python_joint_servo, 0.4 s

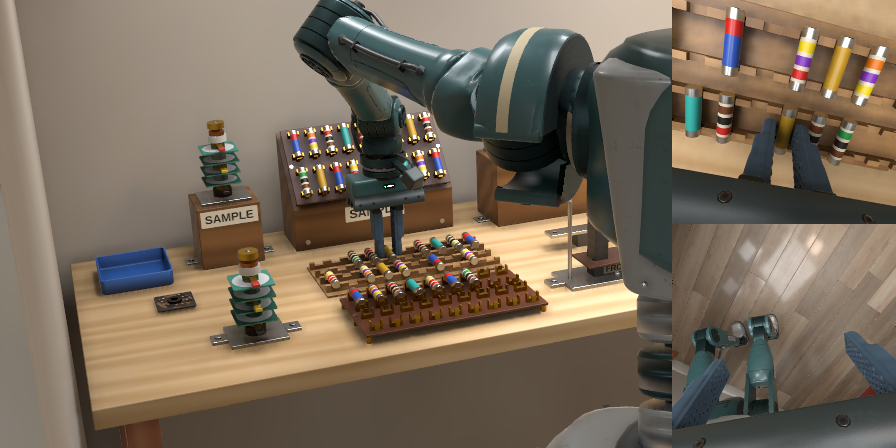R joints -6 118 27 128 124 -87 46, 306 -294 289, 0 0 -100, 0 -100 0, 110. L joints -58 113 17 72 120 -55 32, 407 586 26, 0 -1 -100, -71 71 0, 17. Torso joints 374. Base. Camera -1017 -179 648, 81 48 -34, 49 -87 -7
right.servo_j([-0.110, 2.063, 0.476, 2.237, 2.163, -1.519, 0.798])
right.gripper.move(0.110)
left.servo_j([-1.015, 1.966, 0.291, 1.251, 2.095, -0.957, 0.554])
left.gripper.move(0.017)
torso.move(0.374)
base.move(0.000, 0.000, 0.000)

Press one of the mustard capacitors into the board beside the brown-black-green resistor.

left.servo_j([-1.040, 1.970, 0.300, 1.244, 2.103, -0.945, 0.549])
left.gripper.move(0.000)
